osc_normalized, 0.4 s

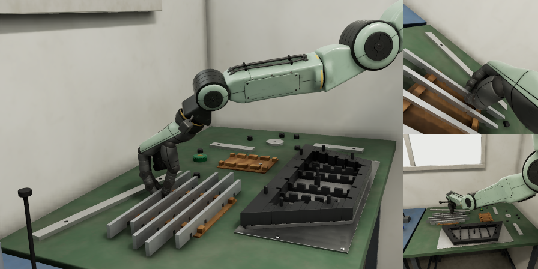R 835 254 34, 1 -1 -100, 99 -13 1, 3, tips 20 45 148, 31 67 150, 8 67 150, -14 48 75. Base. Camera 426 1174 417, 31 -92 -25, -95 -31 -4

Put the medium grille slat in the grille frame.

[-0.081, -0.045, 0.150, 0.000, 0.000, 0.000, 1.00, 0.000, 0.000, 0.000, -0.002, -0.007, -0.001, 0.000, 0.000, 0.000, 0.000, 0.006, -0.017, 0.000, 0.000, 0.000]
